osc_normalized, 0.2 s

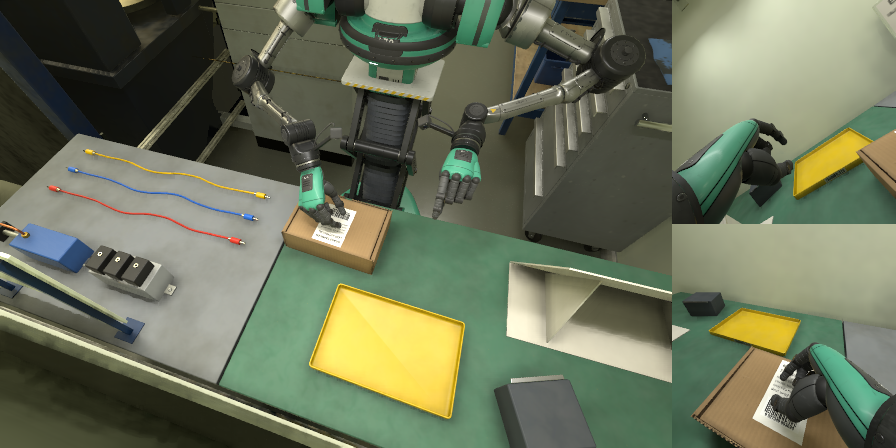R 515 16 101, -4 57 -82, 100 7 0, 12, tips 15 27 124, 15 66 125, 6 43 74, -10 40 66, -21 39 60. L 482 233 188, 66 -1 -75, -75 0 -66, 7, tips 15 -44 124, 21 -87 125, 7 -45 62, -10 -43 56, -22 -42 51. Base. Camera 946 191 783, -50 -22 -84, -35 94 -3

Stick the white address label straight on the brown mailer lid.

[-0.007, 0.014, -0.076, 0.000, 0.000, 0.000, 0.73, 0.000, 0.000, 0.000, 0.000, 0.000, 0.000, 0.000, 0.000, 0.000, 0.000, 0.000, 0.000, 0.000, 0.000, 0.000, -0.002, -0.002, -0.002, 0.000, 0.000, 0.000, 0.87, 0.000, 0.000, 0.000, 0.000, 0.000, 0.000, 0.000, 0.000, 0.000, 0.000, 0.000, 0.000, 0.000, 0.000, 0.000, 0.000, 0.000, 0.000]
